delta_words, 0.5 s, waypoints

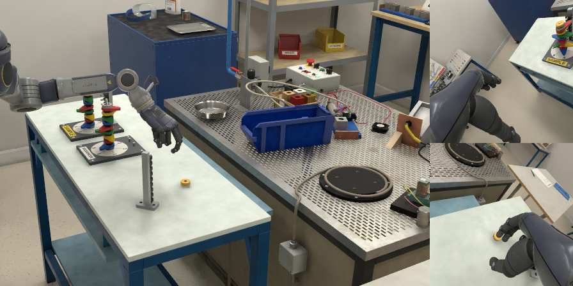R -135 777 1683, 5 99 9, 89 0 -47, 39, tips 15 20 124, 23 74 125, 6 74 125, -10 40 66, -21 39 60. L -727 544 1794, 0 100 0, 5 0 -100, 96, tips 15 12 123, 21 -106 124, 4 -106 125, -13 -107 122, -28 -104 102. Base. Camera 886, 1 41 91, 100 -2 0

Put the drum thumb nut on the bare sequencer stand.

R right 52 down 59 near 45 tipnear 5 cw 5 tipleft 3 open 1t500500500i500499500m500500500r500500501l500500500 L right 0 B500500500
